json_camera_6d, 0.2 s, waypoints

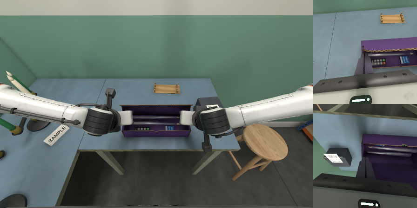R 148 62 580, 0 7 100, -100 -8 1, 2. L -148 62 580, 0 7 100, 100 -9 1, 2. Base. Head 0 50. Camera 1358, 0 -64 -77
{"right": {"position": [0.148, 0.062, 0.580], "rotation": [-0.082, 0.994, -0.071, -0.997, -0.082, 0.005], "gripper": 0.002}, "left": {"position": [-0.148, 0.062, 0.580], "rotation": [-0.087, -0.994, 0.071, 0.996, -0.087, 0.010], "gripper": 0.002}, "base": [0.000, 0.000, 0.000], "head": [-0.002, 0.874]}

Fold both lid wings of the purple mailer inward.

{"right": {"position": [0.148, 0.074, 0.586], "rotation": [-0.082, 0.996, 0.042, -0.997, -0.082, -0.004], "gripper": 0.000}, "left": {"position": [-0.148, 0.076, 0.585], "rotation": [-0.087, -0.995, -0.042, 0.996, -0.087, 0.000], "gripper": 0.000}, "base": [0.000, 0.000, 0.000], "head": [0.000, 0.874]}
